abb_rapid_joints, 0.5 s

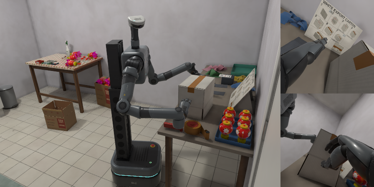R joints -14 42 9 102 140 -75 -81, 413 -231 125, 15 86 -49, 28 44 85, 39, tips 17 19 124, 26 75 125, 6 75 124, -15 75 121. L joints 10 12 6 106 56 -73 40, 593 161 139, -2 -90 -43, -97 -9 23, 28, tips 58 -103 74, 33 -143 96, 6 -153 101, -22 -144 97. Torso joints 634. Base. Camera 325 -1570 820, -15 90 -40, 99 14 -5
T_ROB_R: MoveAbsJ [-14.3,42.0,8.7,102.0,140.1,-75.5,-80.6], vmax, fine, tool0;
T_ROB_R: g_MoveTo 39.3;
T_ROB_R: Set_thumb [16.8,19.0,123.8];
T_ROB_R: Set_index [26.1,74.7,124.7];
T_ROB_R: Set_middle [5.6,74.7,124.4];
T_ROB_R: Set_ring [-15.1,75.2,120.9];
T_ROB_L: MoveAbsJ [10.5,12.0,6.3,105.6,56.3,-73.1,39.6], vmax, fine, tool0;
T_ROB_L: g_MoveTo 28.2;
T_ROB_L: Set_thumb [57.7,-103.1,73.7];
T_ROB_L: Set_index [33.3,-142.9,96.1];
T_ROB_L: Set_middle [5.6,-152.8,100.9];
T_ROB_L: Set_ring [-21.9,-144.5,96.8];
Set_torso [633.7];
Set_base [0.0,0.0,0.0];

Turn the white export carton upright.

T_ROB_R: MoveAbsJ [-14.8,40.1,8.3,101.7,141.3,-73.8,-82.6], vmax, fine, tool0;
T_ROB_R: g_MoveTo 39.4;
T_ROB_R: Set_thumb [16.9,18.7,123.8];
T_ROB_R: Set_index [26.2,74.8,124.7];
T_ROB_R: Set_middle [5.6,74.2,124.4];
T_ROB_R: Set_ring [-15.6,75.1,120.8];
T_ROB_L: MoveAbsJ [10.4,12.0,6.3,105.5,56.3,-73.0,39.4], vmax, fine, tool0;
T_ROB_L: g_MoveTo 26.9;
T_ROB_L: Set_thumb [58.8,-101.1,75.8];
T_ROB_L: Set_index [32.9,-136.9,102.6];
T_ROB_L: Set_middle [5.6,-148.9,104.9];
T_ROB_L: Set_ring [-21.8,-143.5,97.8];
Set_torso [635.0];
